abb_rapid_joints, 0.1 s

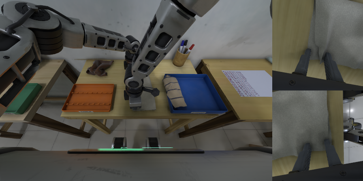R joints 124 -17 -145 110 124 -25 173, 314 6 16, 0 0 -100, -100 -8 0, 30. L joints 93 5 -121 67 -73 64 -28, 505 21 15, 0 0 -100, -100 -9 0, 30. Torso joints 335. Base. Head 0 56. Camera 111 0 446, 56 0 -83, 0 -100 0
T_ROB_R: MoveAbsJ [123.8,-17.3,-144.7,110.2,124.1,-24.5,172.5], vmax, fine, tool0;
T_ROB_R: g_MoveTo 30.3;
T_ROB_L: MoveAbsJ [93.5,4.6,-121.0,66.6,-73.1,63.7,-27.7], vmax, fine, tool0;
T_ROB_L: g_MoveTo 30.4;
Set_torso [335.4];
Set_base [0.0,0.0,0.0];
Set_head [-0.1,56.1];

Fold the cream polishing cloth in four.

T_ROB_R: MoveAbsJ [124.3,-17.5,-144.7,111.0,124.0,-24.1,173.1], vmax, fine, tool0;
T_ROB_L: MoveAbsJ [93.4,4.4,-120.9,65.9,-73.0,63.9,-28.2], vmax, fine, tool0;
Set_head [-0.2,56.0];
